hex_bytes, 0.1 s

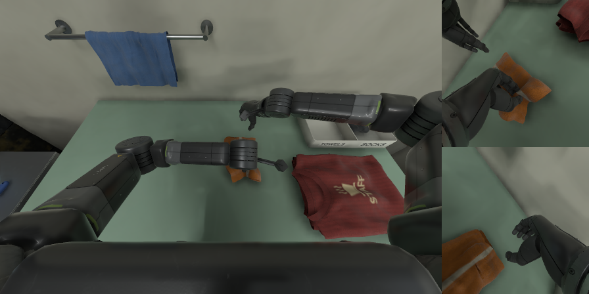R 111 475 438, -1 100 6, -40 -6 92, 44, tips 15 17 125, 21 76 125, 4 76 126, -13 77 122, -28 78 109. L 90 527 249, -5 99 -15, -29 -16 -94, 6, tips 18 -38 124, 21 -60 126, 4 -59 126, -13 -53 122, -28 -55 109. Base. Head 0 54. Camera 574, 0 84 55, 100 0 0

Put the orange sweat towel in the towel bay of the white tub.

8008008008008008008AE8008008008008008008008008008008008008008008008007EA82C8257FA802FFF800800800800800800800800800800800800800800800800800800800800
